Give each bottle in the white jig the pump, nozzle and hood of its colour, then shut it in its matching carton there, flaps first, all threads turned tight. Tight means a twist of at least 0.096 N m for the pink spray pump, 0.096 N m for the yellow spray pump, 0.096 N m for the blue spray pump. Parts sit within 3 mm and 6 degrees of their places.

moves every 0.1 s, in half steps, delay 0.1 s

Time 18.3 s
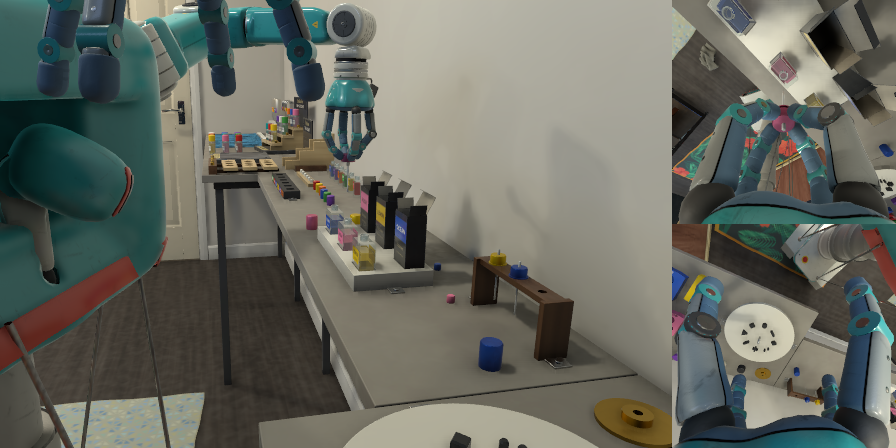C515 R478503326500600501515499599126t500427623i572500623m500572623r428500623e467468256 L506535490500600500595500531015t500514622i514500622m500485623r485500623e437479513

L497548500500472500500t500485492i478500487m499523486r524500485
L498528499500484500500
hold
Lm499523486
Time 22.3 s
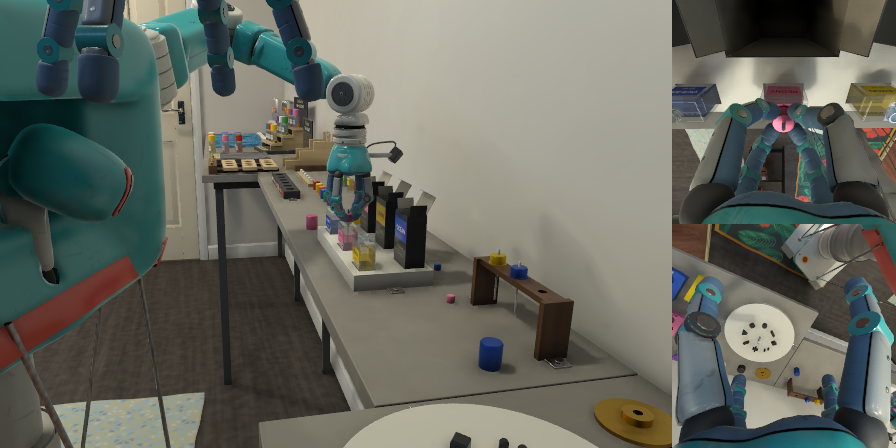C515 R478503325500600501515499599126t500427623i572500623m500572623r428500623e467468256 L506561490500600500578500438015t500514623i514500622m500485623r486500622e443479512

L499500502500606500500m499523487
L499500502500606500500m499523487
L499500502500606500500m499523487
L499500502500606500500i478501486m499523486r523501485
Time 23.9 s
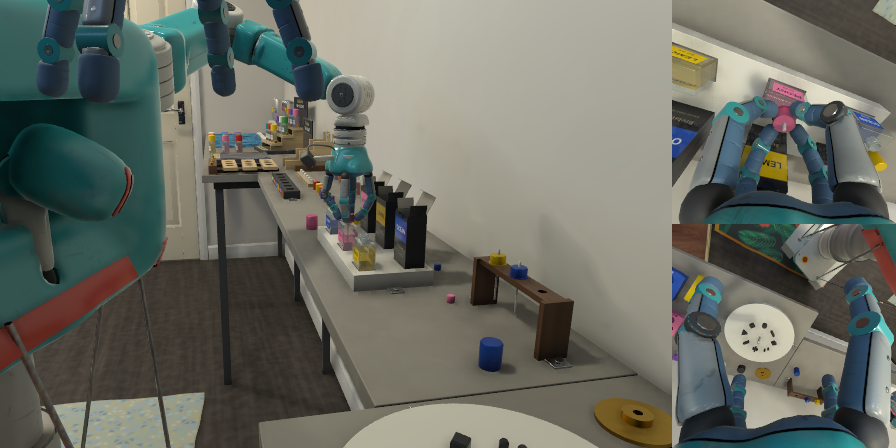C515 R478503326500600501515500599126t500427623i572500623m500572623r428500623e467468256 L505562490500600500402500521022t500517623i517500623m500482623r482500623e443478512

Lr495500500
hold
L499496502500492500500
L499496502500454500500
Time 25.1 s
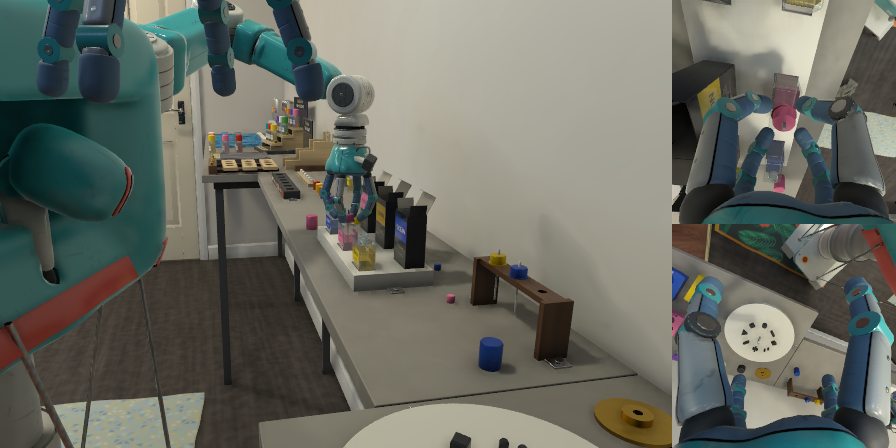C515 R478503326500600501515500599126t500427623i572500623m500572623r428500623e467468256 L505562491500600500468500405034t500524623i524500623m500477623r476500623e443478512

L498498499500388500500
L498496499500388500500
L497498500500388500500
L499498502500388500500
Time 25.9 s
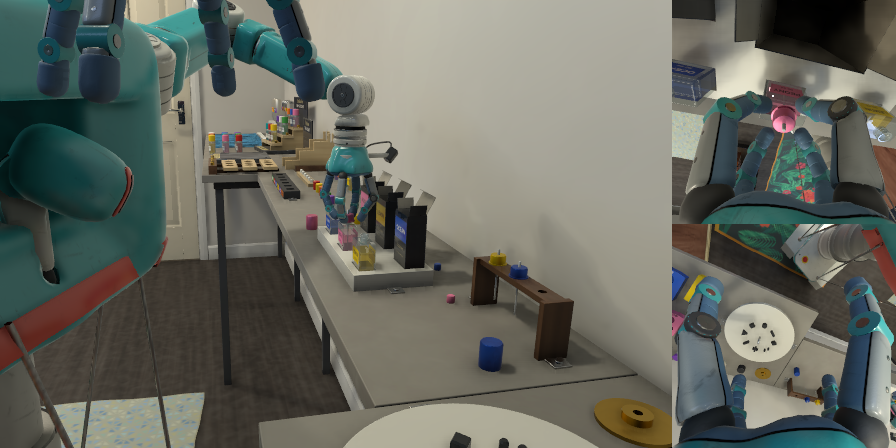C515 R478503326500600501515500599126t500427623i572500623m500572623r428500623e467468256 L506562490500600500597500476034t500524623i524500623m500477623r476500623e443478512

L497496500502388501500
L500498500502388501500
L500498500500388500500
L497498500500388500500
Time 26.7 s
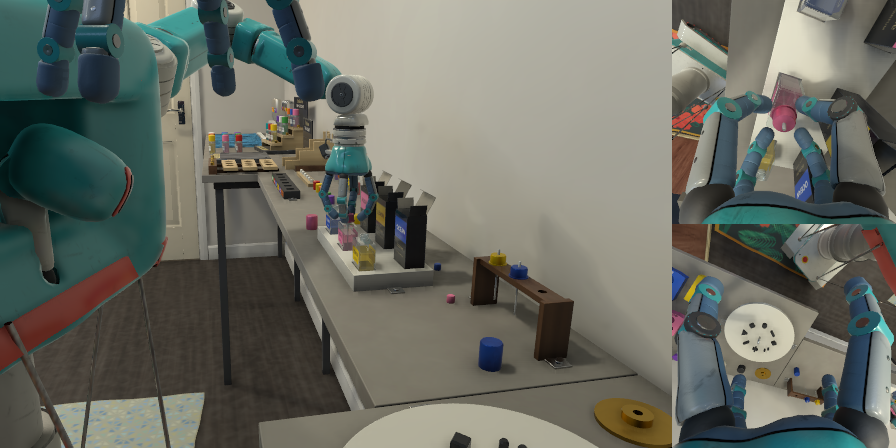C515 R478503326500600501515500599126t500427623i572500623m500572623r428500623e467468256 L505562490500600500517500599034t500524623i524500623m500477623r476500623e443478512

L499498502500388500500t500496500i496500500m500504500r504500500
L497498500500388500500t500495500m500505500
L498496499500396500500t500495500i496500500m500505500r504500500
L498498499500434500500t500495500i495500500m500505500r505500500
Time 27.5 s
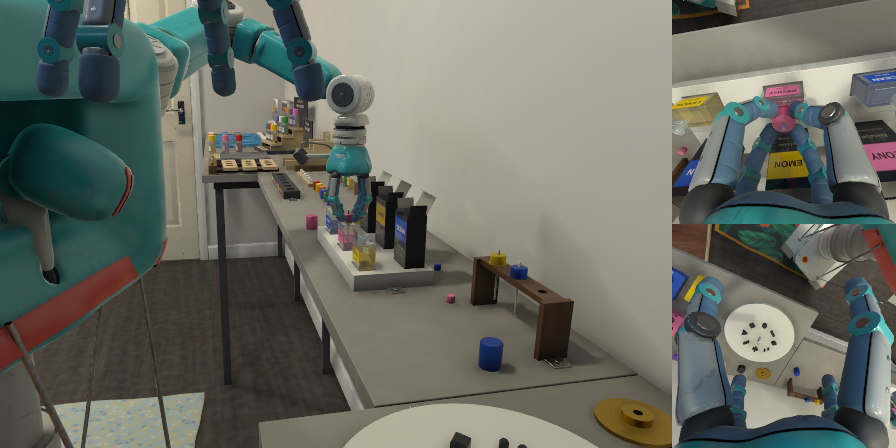C515 R478503326500600501515500599126t500427623i572500623m500572623r428500623e467468256 L505562490500600500425500566019t500516624i517500623m500484624r483500623e443478512

L500498500500588500500t500494497i495500497m500507496r505500497
L497498500500608500500t500487494i486500492m500516491r514500492
L497498500498612499500t500482490i478500486m500524486r522500486
L499498502498612499500t500482490i477500486m500525485r523500486
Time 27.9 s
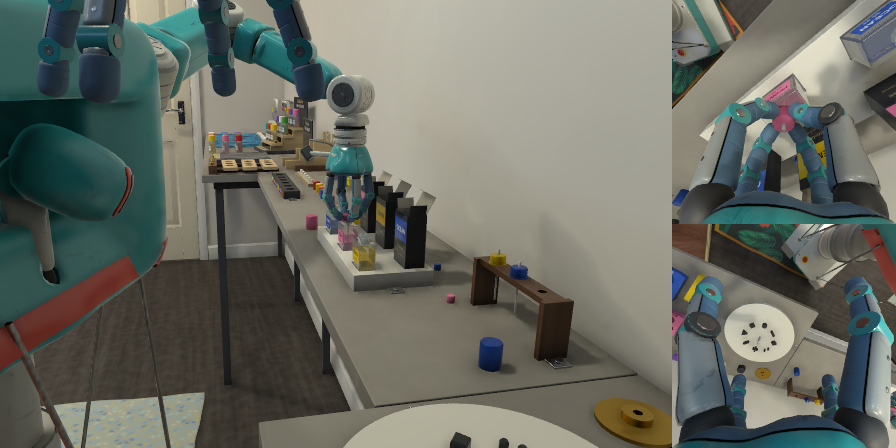C515 R478503326500600501515500599126t500427623i572500623m500572623r428500623e467468256 L505562490500600501478499598016t500515623i515500623m500485623r485500623e443478512

L500498500500612500500
L498498499500612500500
L498498499500612500500
L497496500498612499500
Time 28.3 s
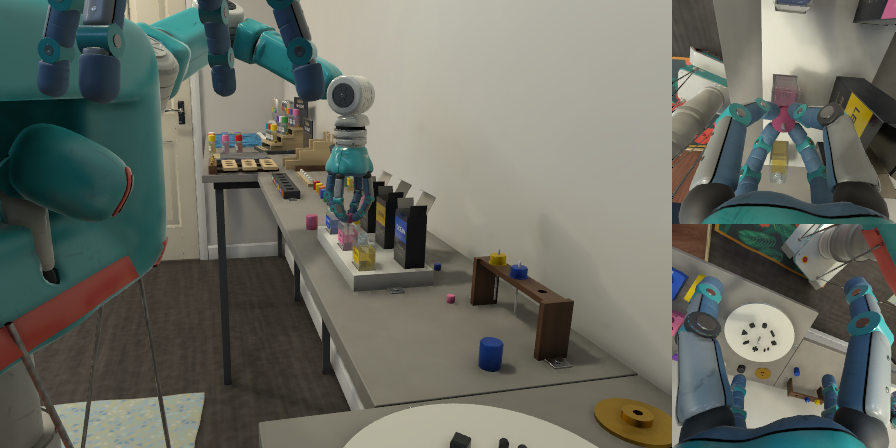C515 R478503326500600501515500599126t500427623i572500623m500572623r428500623e467468256 L506562490500600500557500582015t500514623i515500622m500485623r486500622e444478512

L499496502498612499500
L500496500501612498500
L498498499501614498500
L498498499500612500500
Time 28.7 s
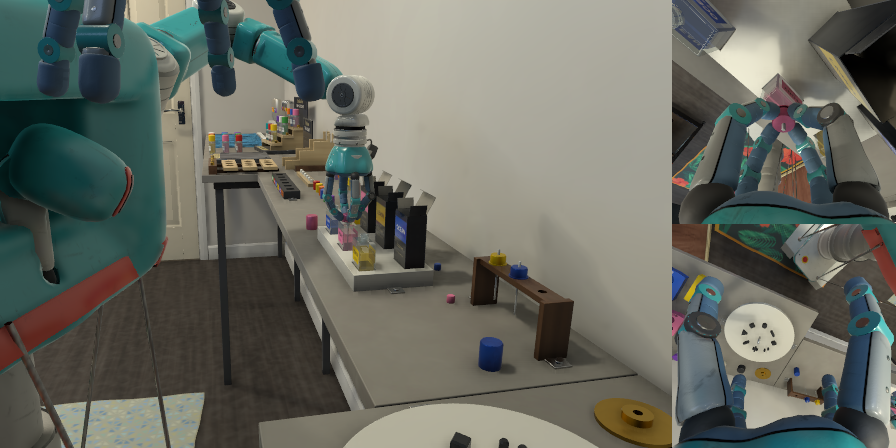C515 R478503326500600501515500599126t500427623i572500623m500572623r428500623e467468256 L506562490500600501599500514015t500514623i515500622m500485623r486500622e443478512

L499496502500612500500
L499496502498612499500
L497498500498612499500
L498498499500612500500
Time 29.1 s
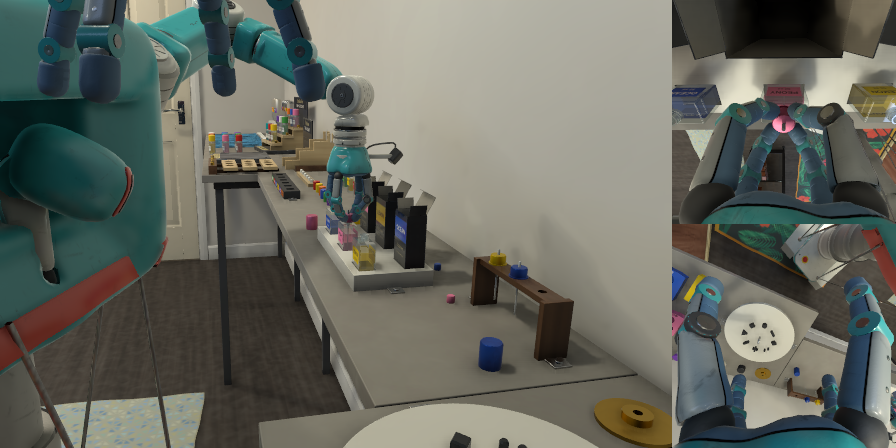C515 R478503326500600501515500599126t500427623i572500623m500572623r428500623e467468256 L506562491500600500578500437015t500514623i515500622m500485623r486500622e443478512

L500498500500612500500
L500496500500614500500
L497496500500614500500
L497498500500612500500e499504504
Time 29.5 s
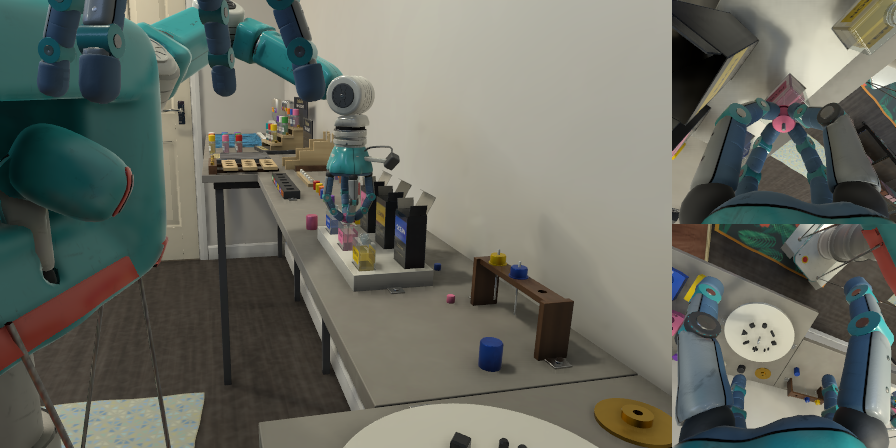C515 R478503326500600501515500599126t500427623i572500623m500572623r428500623e467468256 L506562490500600501506501400015t500514623i515500622m500485623r486500622e444478512

L500498500498610499500
L500496500498616499500
L497498500500616500500
L498498499500612500500
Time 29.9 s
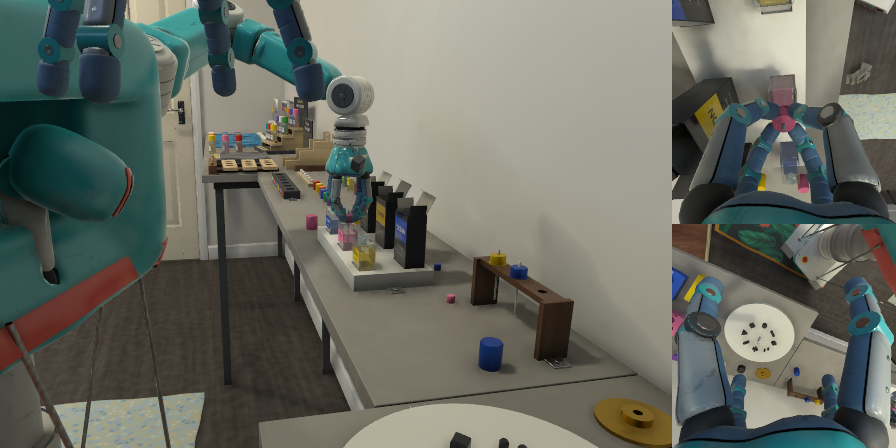C515 R478503326500600501515500599126t500427623i572500623m500572623r428500623e467468256 L505562491500600500431500428015t500514623i515500622m500485623r486500622e443478512

L500498500500612500500t500487493i483500491m500519490r517500491
L499496502500612500500t500495498i494500497m500507497r506500497
L500496500500606500500t500501500i501500500m500499500r499500500
L498498499500566500500t500502500i502500500m500498500r498500500
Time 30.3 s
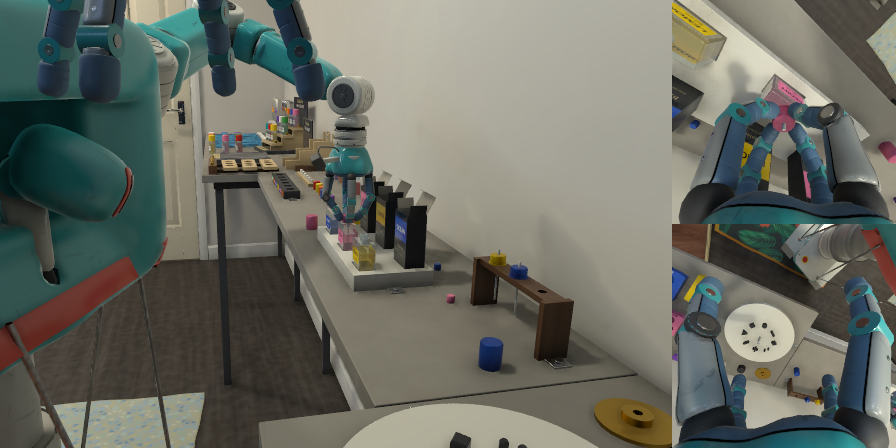C515 R478503326500600501515500599126t500427623i572500623m500572623r428500623e467468256 L505562491500600500400500501017t500515624i515500623m500485623r485500623e444478512

L498498499498524499500t500503500i503500500m500497500r497500500
Lt500504500i504500500m500496500r496500500
L499498502500500500500t500507500i506500500m500493500r493500500
Lr495500500
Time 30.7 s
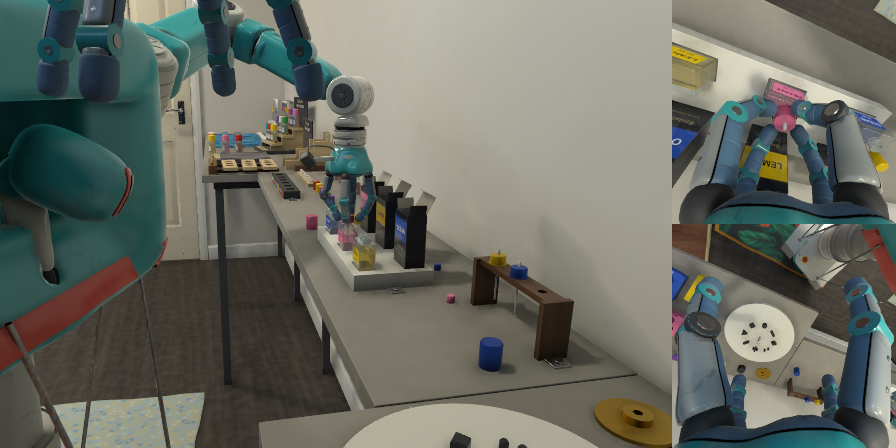C515 R478503326500600501515500599126t500427623i572500623m500572623r428500623e467468256 L506562490500600500402500521025t500519624i519500623m500481623r481500623e443478512

L500498500500480500500
L498498499500436500500i502500500
L497498500500402500500r499500500
L499496502502390501500
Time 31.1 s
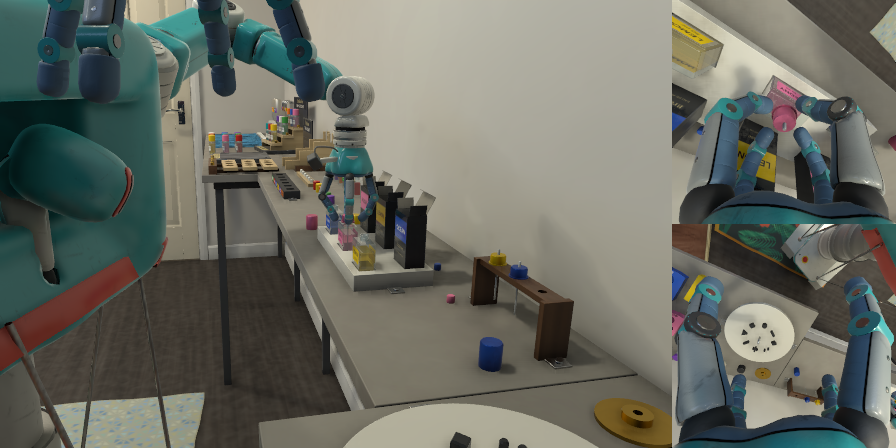C515 R478503326500600501515500599126t500427623i572500623m500572623r428500623e467468256 L505562490500600500400500491035t500524624i523500623m500476624r477500623e443478512

L500496500502388501500
L498498499500388500500
L498498499500388500500
L497498500500388500500
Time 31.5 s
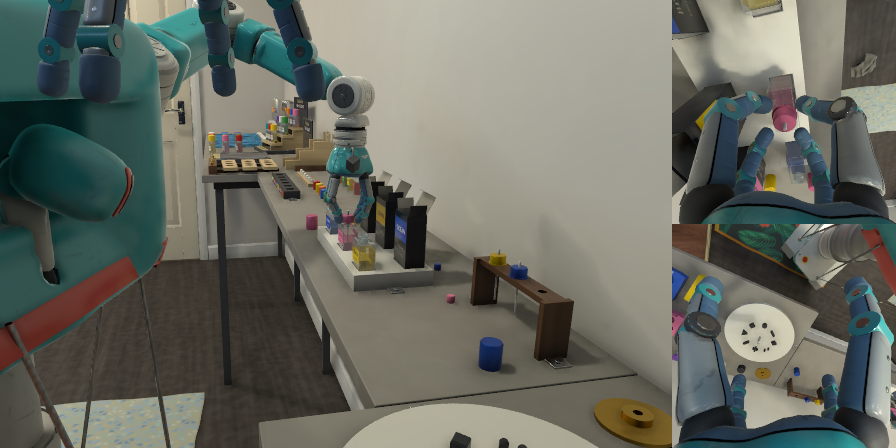C515 R478503326500600501515500599126t500427623i572500623m500572623r428500623e467468256 L506562490500600500439500421035t500524624i524500623m500476624r476500623e444478512

L499498502500388500500
L500496500500388500500
L500496500500388500500
L497498500502388501500
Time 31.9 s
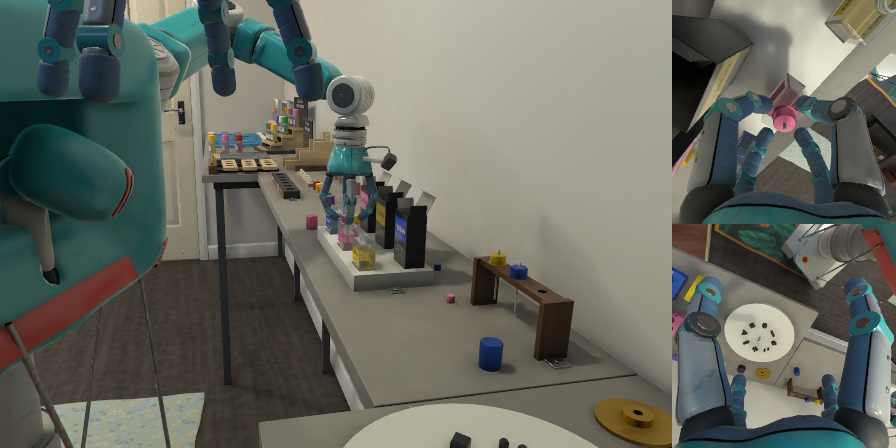C515 R478503326500600501515500599126t500427623i572500623m500572623r428500623e467468256 L506562490500600500517500401035t500524624i524500623m500476624r476500623e443478512

L497498500502388501500
L498498499500388500500
L500498500500388500500
L500498500500388500500
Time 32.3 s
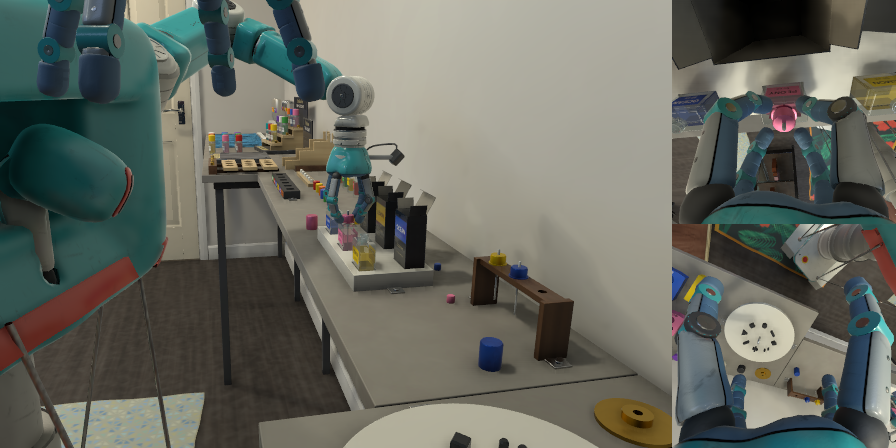C515 R478503326500600501515500599126t500427623i572500623m500572623r428500623e467468256 L505562490500600500584500445035t500524624i524500623m500476624r476500623e444478512

L500498500500388500500
L497498500502388501500
L497498500502388501500
L498496499500388500500
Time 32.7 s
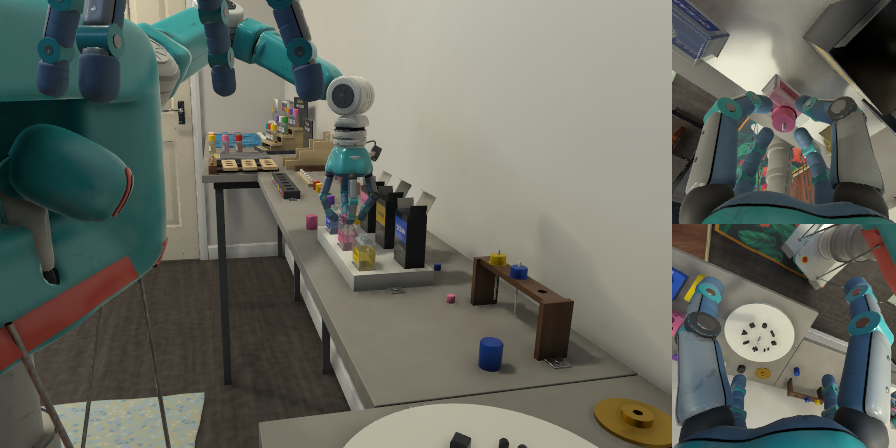C515 R478503326500600501515500599126t500427623i572500623m500572623r428500623e467468256 L505562491500600500597500525035t500524624i524500623m500476624r476500623e444478512

L500496500500388500500
L499498502500388500500
L500498500500388500500
L498498499500388500500
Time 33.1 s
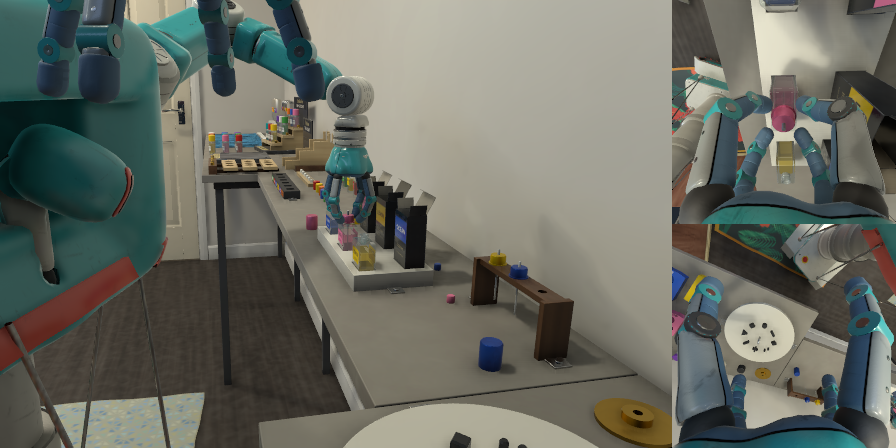C515 R478503326500600501515500599126t500427623i572500623m500572623r428500623e467468256 L505562491500600500548500588035t500524624i524500623m500476624r476500623e443478512

L498498499502388501500
L499498502502388501500
L499498502500388500500t500494499i496500500m500506499r505500500
L499498502500388500500
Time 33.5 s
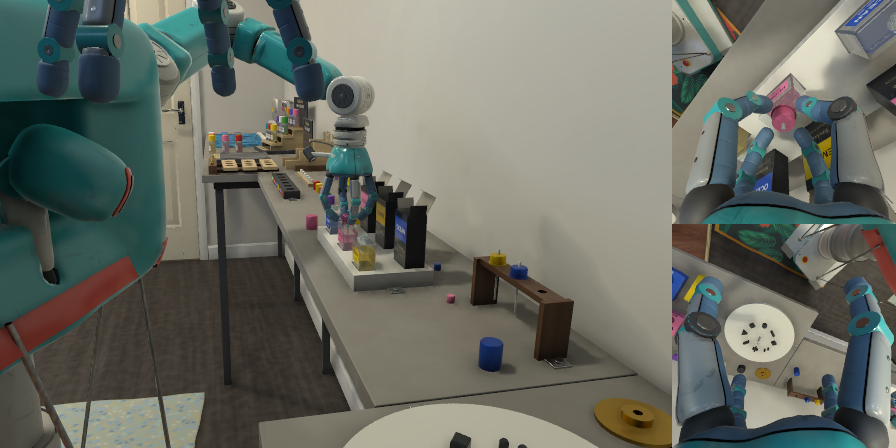C515 R478503326500600501515500599126t500427623i572500623m500572623r428500623e467468256 L506562491500600501468499595035t500524624i523500623m500476624r476500623e444478512

L498496499500408500500t500494500i496500500m500506500r505500500
L498496499500452500500t500496500i495500500m500505500r505500500
L500498500500486500500t500496500i495500500m500505500r505500500
Lt500495500i495500500m500505500r505500500
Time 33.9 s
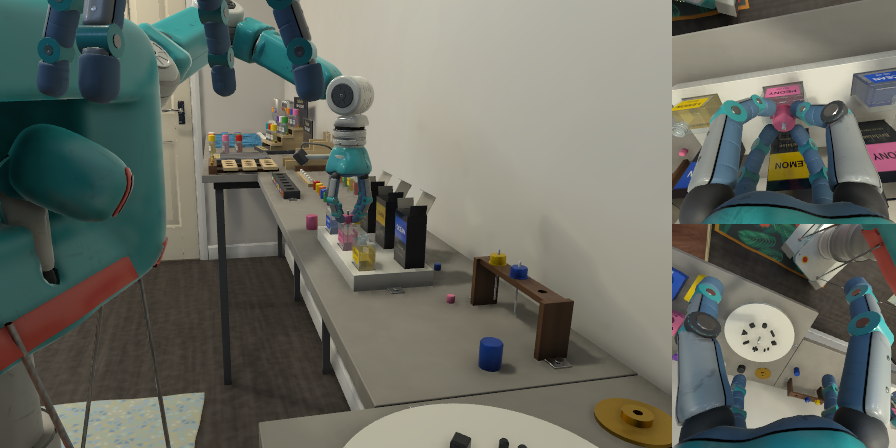C515 R478503326500600501515500599126t500427623i572500623m500572623r428500623e467468256 L505562490500600500425500566021t500517623i518500623m500483623r482500623e443477512

L500498500500522500500t500500499i495500500m500501500r505500500
L498498499500564500500t500497498i496500498m500505498r505500498
L497498500500598500500t500490494i487500492m500514492r514500492
L499498502498610499500t500484492i479500487m500522487r522500487
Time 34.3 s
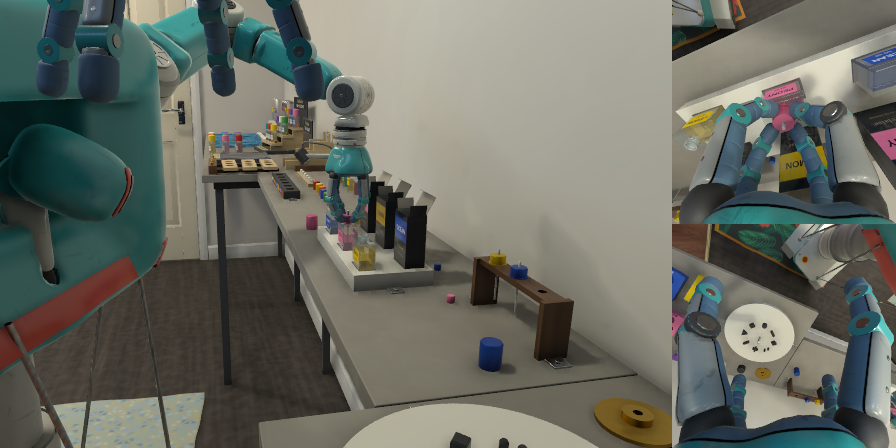C515 R478503326500600501515500599126t500427623i572500623m500572623r428500623e467468256 L505562490500600501448499585018t500516623i516500623m500484623r485500624e444478512

L500498500498612499500t500483491i477500486m500524485r523500485
L498498499500612500500
L498498499500612500500
L500496500500614500500
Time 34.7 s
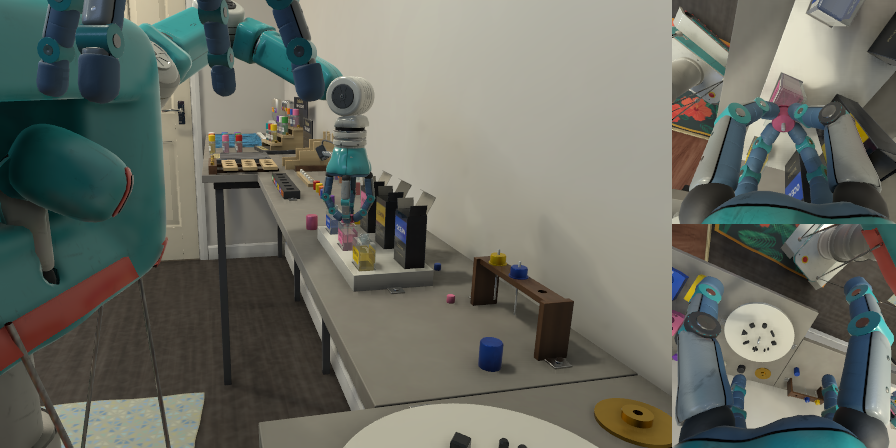C515 R478503326500600501515500599126t500427623i572500623m500572623r428500623e467468256 L505562490500600500527500596016t500514622i515500622m500485623r486500623e444478512

L499496502498614499500
L497496500498612499500
L497498500501612498500
L498498499501612498500
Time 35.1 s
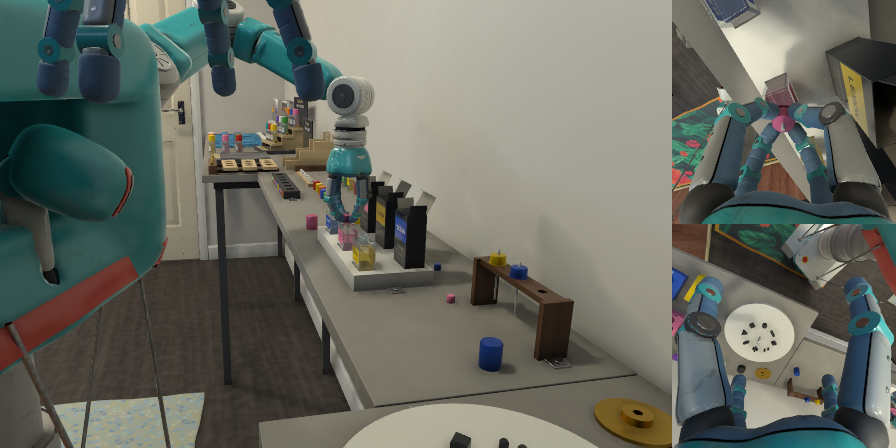C515 R478503326500600501515500599126t500427623i572500623m500572623r428500623e467468256 L505562490500600500589500546016t500514622i515500622m500485623r486500623e444477512

L500498500500612500500
L500496500500612500500
L499496502498612499500
L497498500498612499500
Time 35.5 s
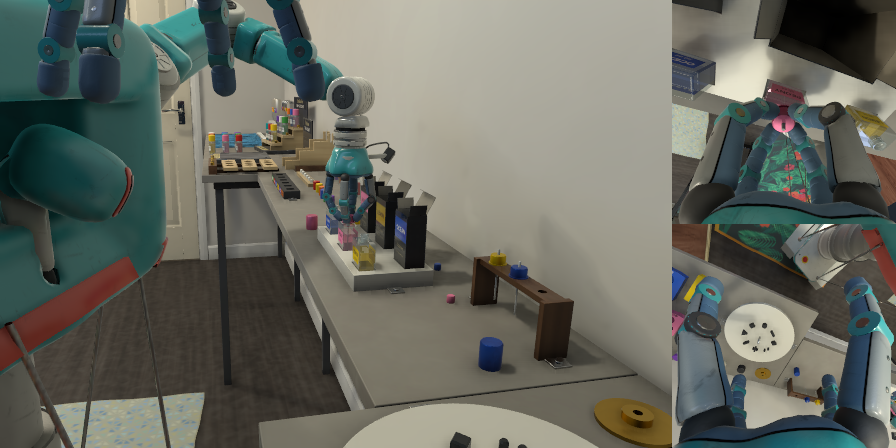C515 R478503326500600501515500599126t500427623i572500623m500572623r428500623e467468256 L506562490500600501594500465016t500514622i515500622m500485623r486500623e444478512

L497498500500612500500
L500498500500614500500
L500496500500612500500
L500496500498612499500
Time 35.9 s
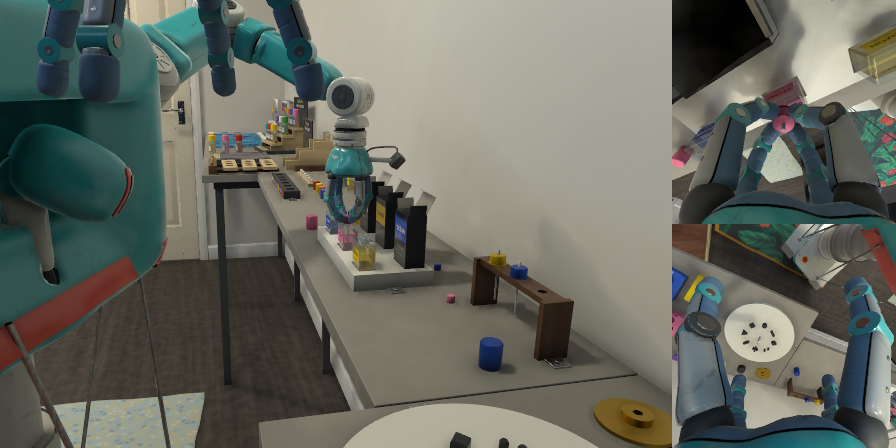C515 R478503326500600501515500599126t500427623i572500623m500572623r428500623e467468256 L506563491500600500538500408016t500514622i515500622m500485623r486500623e444477512

L498496499498612499500
L497498500500612500500
L499498502500612500500
L500498500500612500500
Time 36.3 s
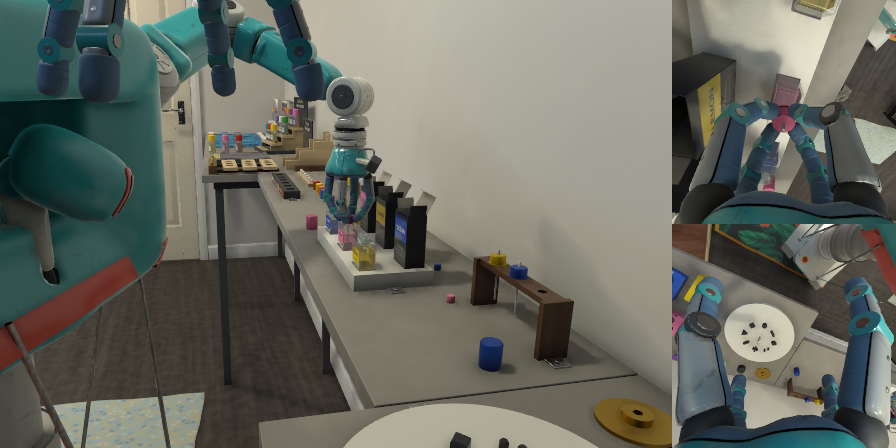C515 R478503326500600501515500599126t500427623i572500623m500572623r428500623e467468256 L505563490500600500458500409016t500514622i515500622m500485623r486500623e444477512

L500498500498614499500
L498496499498614499500
L498496499500612500500t500491495i487500493m500513493r513500493
L498498499500612500500t500499500i499500500m500501500r501500500
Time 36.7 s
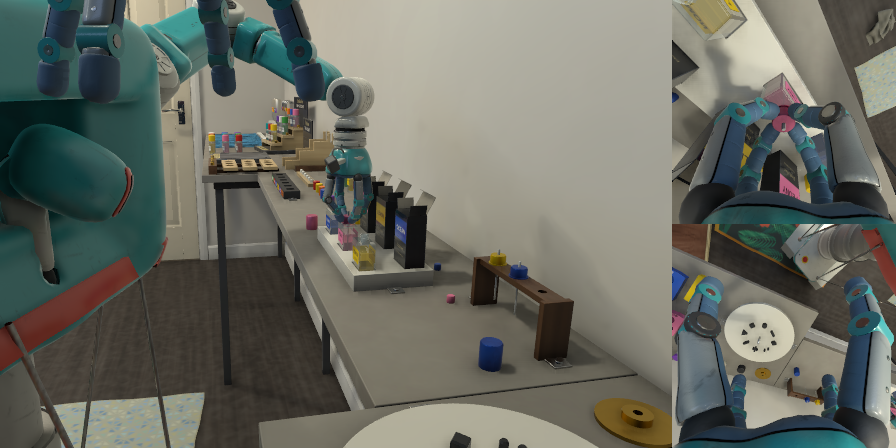C515 R478503326500600501515500599126t500427623i572500623m500572623r428500623e467468256 L505563490500600500405500469016t500514622i515500622m500485623r486500623e444477512

L500498500500592500500t500501500i501500500m500499500r499500500
L499498502498548499500t500502500i502500500m500498500r498500500
Lt500503499i503500499m500497499r497500499
Lt500506500i506500500m500494500r493500500
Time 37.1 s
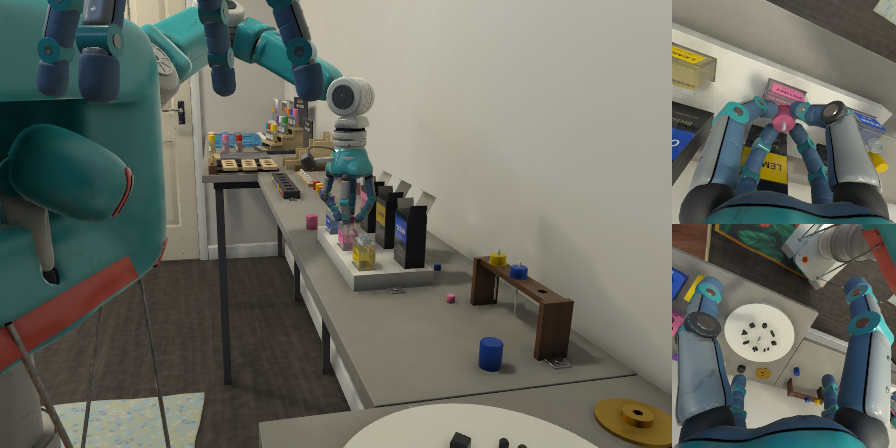C515 R478503326500600501515500599126t500427623i572500623m500572623r428500623e467468256 L506563491500600500402500521021t500517623i517500623m500483623r483500623e444477512

Lt500506500i506500500m500494500
hold
hold
hold
L498496499500468500500
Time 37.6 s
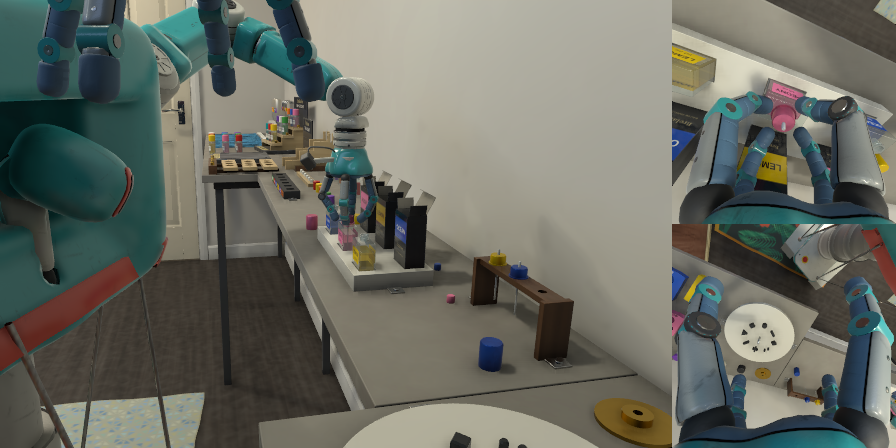C515 R478503326500600501515500599126t500427623i572500623m500572623r428500623e467468256 L505563491500600500402500521033t500523623i523500623m500477623r477500623e444477512

L498496499502422501500
L499498502502396501500
L500498500500390500500
L500498500500388500500
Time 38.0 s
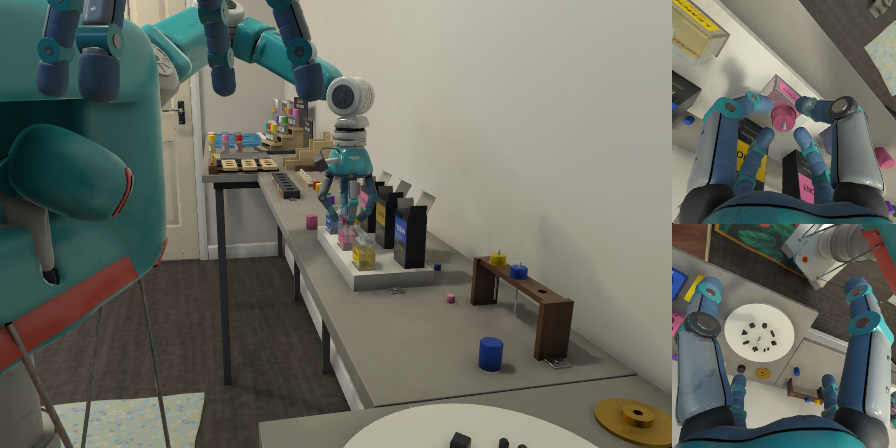C515 R478503326500600501515500599126t500427623i572500623m500572623r428500623e467468256 L505563491500600500403500475033t500523623i524500623m500477623r477500623e444477512

L498496499500388500500
L497498500500388500500
L497498500500388500500
L500498500502388501500
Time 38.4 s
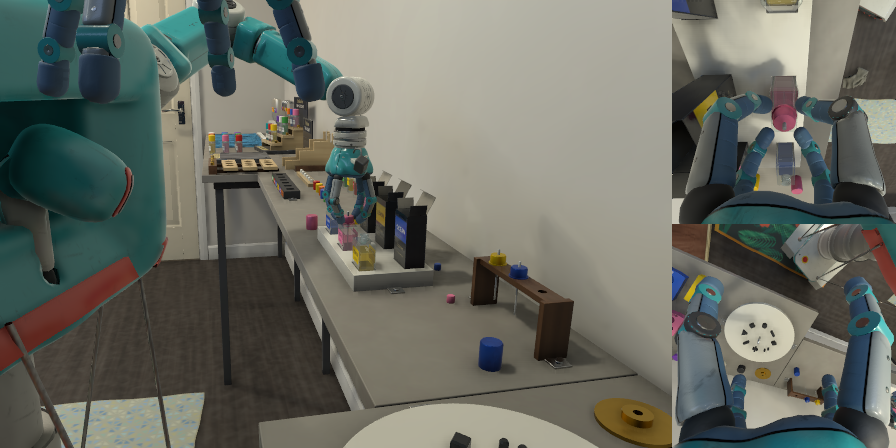C515 R478503326500600501515500599126t500427623i572500623m500572623r428500623e467468256 L505563490500600500453500412033t500523623i524500623m500477623r477500623e444477512

L500496500502388501500
L500496500500388500500
L497498500500386500500
L497498500500388500500
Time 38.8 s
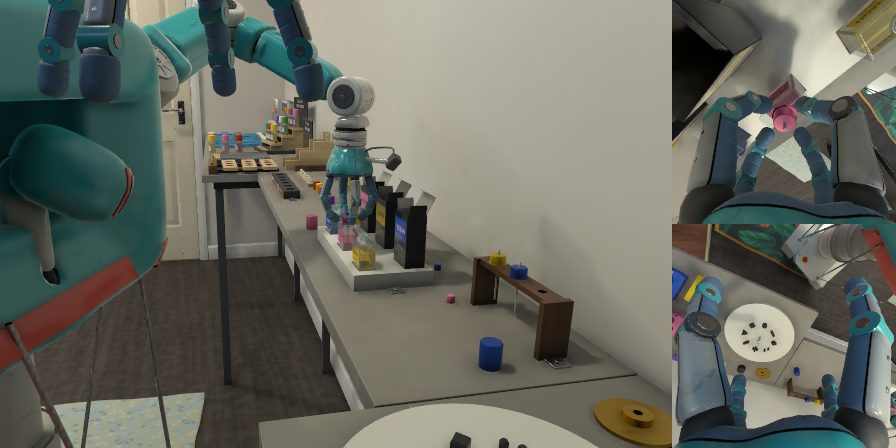C515 R478503326500600501515500599126t500427623i572500623m500572623r428500623e467468256 L506563490500600500533500405033t500523623i524500623m500477623r477500623e444477512

L500498500500388500500
L500496500502388501500
L498498499502388501500
L497498500500388500500
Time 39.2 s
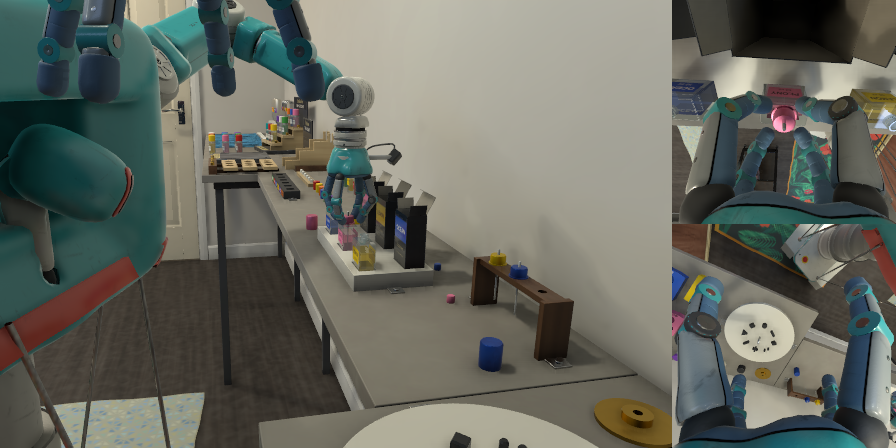C515 R478503326500600501515500599126t500427623i572500623m500572623r428500623e467468256 L506562491500600500592500460033t500523623i524500623m500477623r477500623e444477512

L497498500500388500500
L500496500500388500500
L500498500500388500500
L500498500502388501500
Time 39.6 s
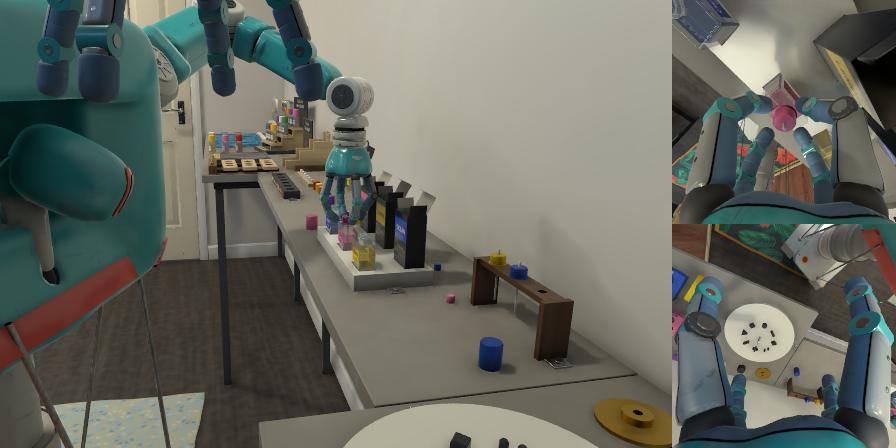C515 R478503326500600501515500599126t500427623i572500623m500572623r428500623e467468256 L505562490500600500592500540033t500523623i524500623m500477623r477500623e444477512

L497498500502388501500
L497498500500388500500
L500496500500386500500
L500496500500388500500
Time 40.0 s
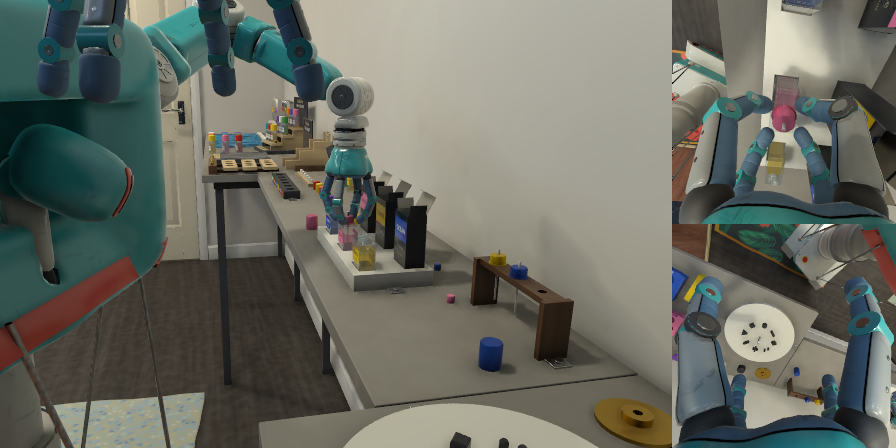C515 R478503326500600501515500599126t500427623i572500623m500572623r428500623e467468256 L505563491500600500533500594033t500523623i524500623m500477623r477500623e444477511

L498498499500388500500t500499501i499500501m500501501r502500500
L497498500500388500500t500496501i496500501m500504501r505500500
L499498502500388500500t500495500i496500500m500505500r505500500
L500496500500420500500t500494500i494500500m500506500r506500500
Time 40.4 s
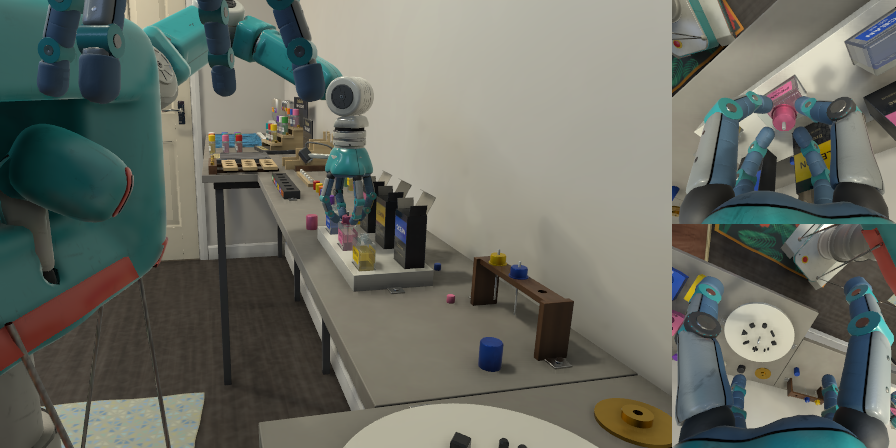C515 R478503326500600501515500599126t500427623i572500623m500572623r428500623e467468256 L505563490500600500453500588031t500522624i523500623m500478624r478500623e444477511

L500498500500466500500t500494500i494500500m500506500r506500500
Lt500495500i495500500m500506500r506500500
Lt500499500i494500500m500506500r506500500
L498498499500532500500t500497498i496500498m500504498r504500498
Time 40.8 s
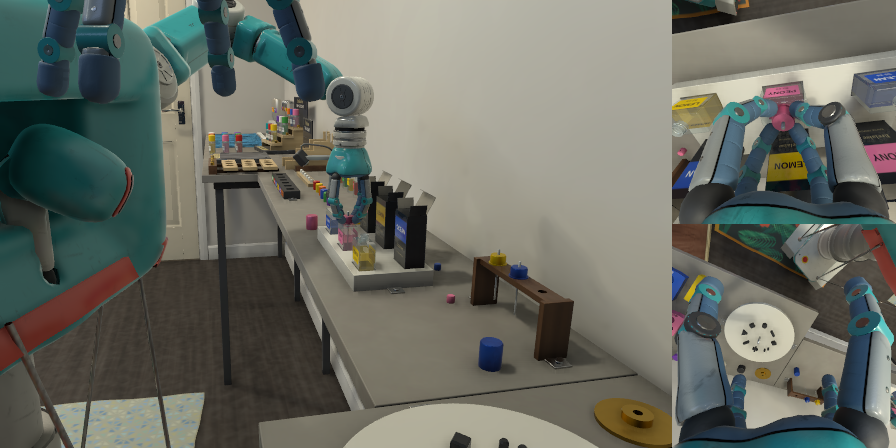C515 R478503326500600501515500599126t500427623i572500623m500572623r428500623e467468256 L506562491500600500425500566019t500516624i517500624m500484624r484500624e444477511

L498498499500578500500t500490495i487500493m500513493r512500493
L497498500500604500500t500484491i479500487m500521487r521500487
L497498500500612500500t500482490i476500485m500525484r524500484
L499496502500612500500
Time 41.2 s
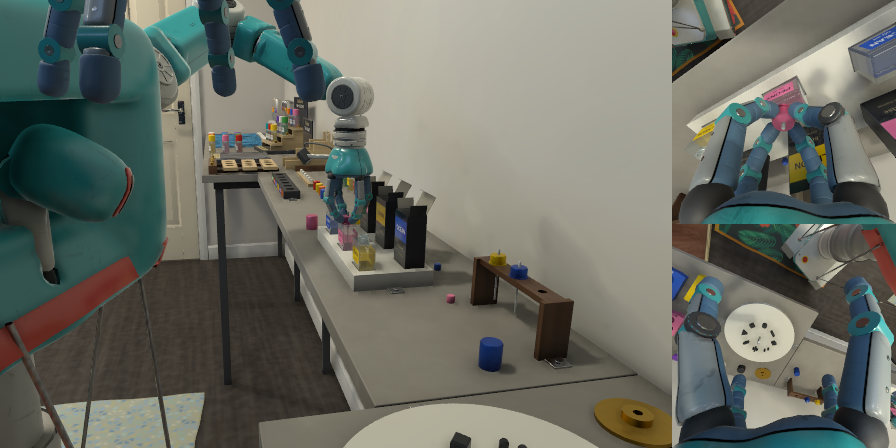C515 R478503326500600501515500599126t500427623i572500623m500572623r428500623e467468256 L505563490500600500462500593016t500515623i515500623m500485623r486500623e444477511

L500496500500612500500
L500496500500612500500r523500486
L498498499500612500500
L498498499498612499500
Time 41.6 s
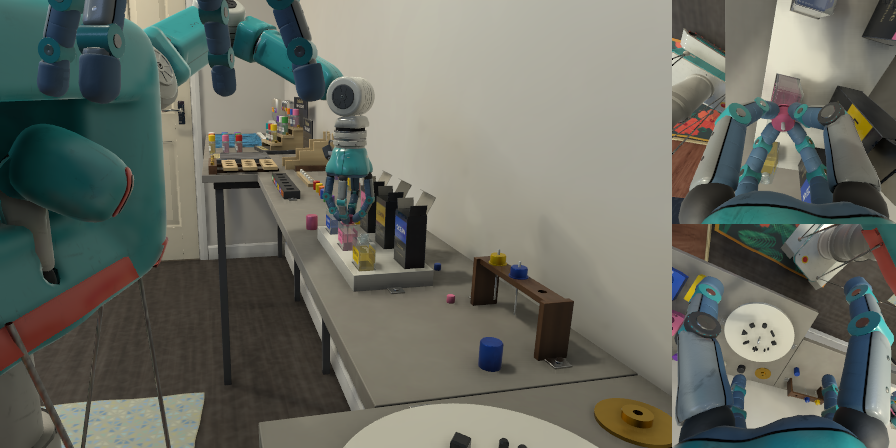C515 R478503326500600501515500599126t500427623i572500623m500572623r428500623e467468256 L506563491500600500543500590016t500514623i515500623m500486623r486500623e444477511

L498496499498612499500
L499496502500612500500
L499496502501612498500
L500496500498612499500
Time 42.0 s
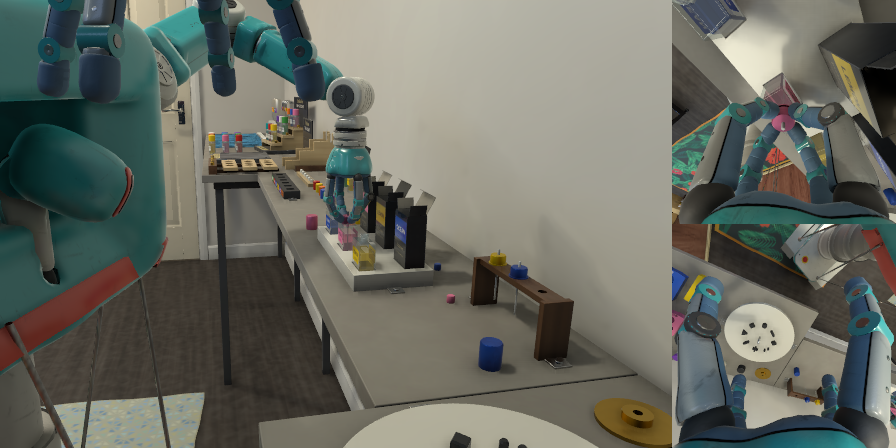C515 R478503326500600501515500599126t500427623i572500623m500572623r428500623e467468256 L505563490500600500595500530016t500514623i515500623m500486623r486500623e444477511

L498496499498612499500
L498498499500612500500
L499498502501614498500
L499498502500614500500
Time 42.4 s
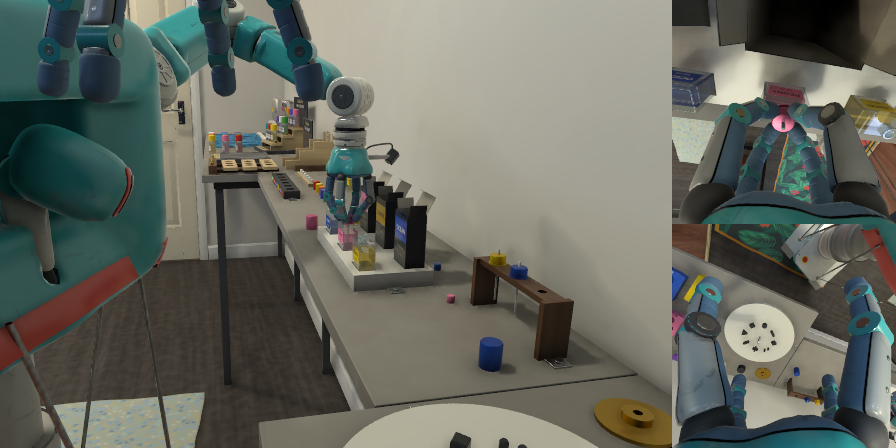C515 R478503326500600501515500599126t500427623i572500623m500572623r428500623e467468256 L505563490500600500587500451016t500514623i515500623m500486623r486500623e444477511

L497496500500612500500
L498496499498612499500
L500496500498612499500
L500498500500612500500
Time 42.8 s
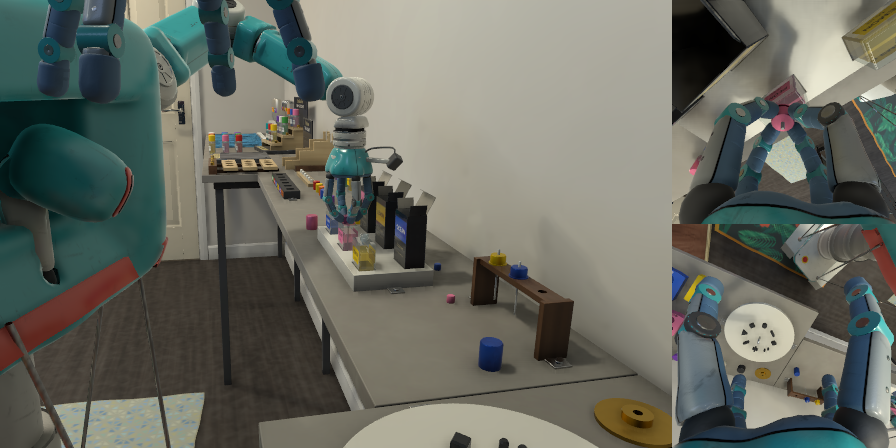C515 R478503326500600500515500599126t500427623i572500623m500572623r428500623e467468256 L505563490500600500522500403015t500514623i516500623m500485623r487500622e444477511

L500498500500614500500
L500498500500614500500
L500498500500614500500i474500484r519500488
L501496498498614499500i472500483m501523485r515500490
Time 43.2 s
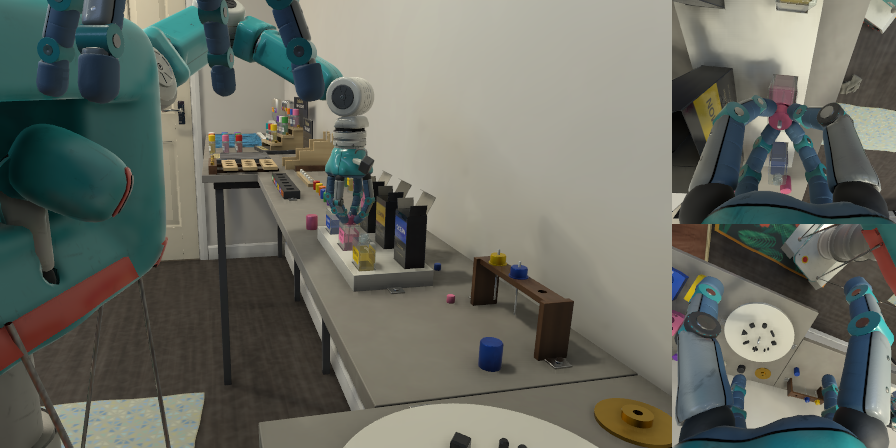C515 R478503326500600501515500599126t500427623i572500623m500572623r428500623e467468256 L505563491500600501444500417014t500513622i519500624m500486623r491500621e444477511

L501498496498614499500i469501482m501520487r512501493
L499498494498614499500m502520487r511501494
L496498492499614502500t501487493i471501484m502518489r509501495
L495498489499582502500t500495498i485500494m501509496r504500498
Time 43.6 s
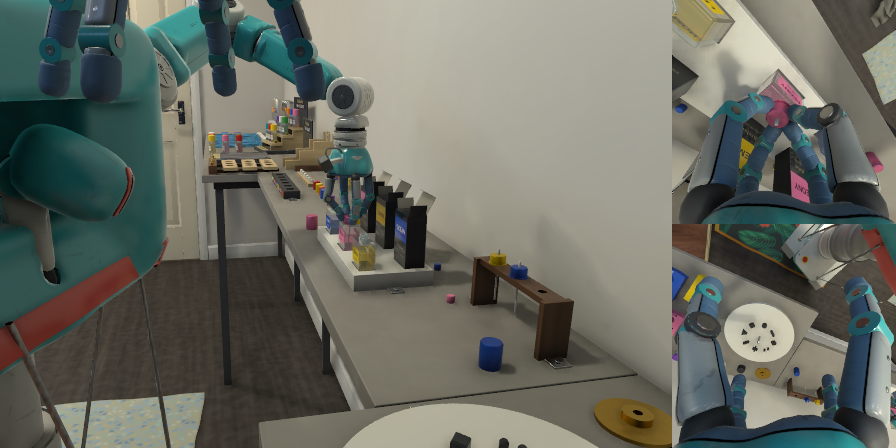C515 R478503326500600500515500599126t500427623i572500623m500572623r428500623e467468256 L506563492501600501401501485010t500511622i523500625m500488622r493500619e444476511

L497498490500538500500t500502501i499500500m500500501r499500500
L496498492t500502500i501500500m500498500r498500500
Lt500503499i502500499m500497499r497500499
Lt500503499i503500499m500497499r497500499
